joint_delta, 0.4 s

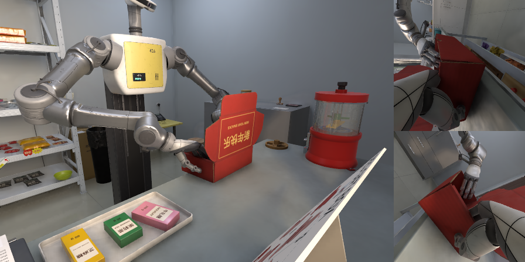R joints 38 53 -60 106 74 -26 -50, 627 -135 833, 46 20 -86, -1 97 22, 12, tips 21 58 125, 32 86 138, 10 86 140, -11 86 133. L joints 24 45 -54 110 24 -30 -34, 623 135 831, 74 -1 -68, -1 100 -2, 6, tips 19 -53 128, 27 -74 137, 7 -75 135, -13 -75 134. Torso joints 765. Base. Camera 1114 -641 1165, -68 69 -25, 71 70 0

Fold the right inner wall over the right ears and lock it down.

R446455522540183404640489t505521485i500494500m499492499r500493499 L485489505488473511491494t501494497i500503499m500503499r500501499 T499 B500500500
